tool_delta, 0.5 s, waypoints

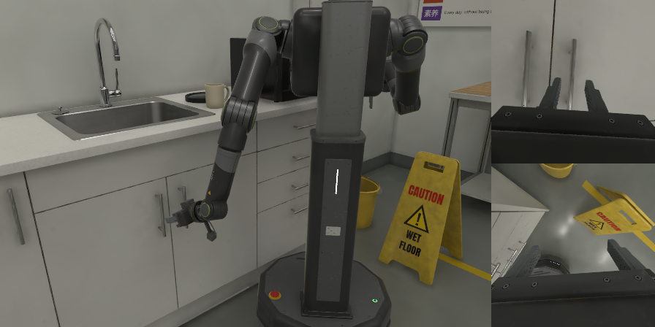R 659 379 1814, 10 99 12, 99 -8 -15, 110. L -249 617 1153, -70 43 57, -63 -1 -78, 39. Camera 1246, 0 35 94, 100 1 0

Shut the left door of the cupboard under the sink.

R500500500500500500500 L498500450500500500521
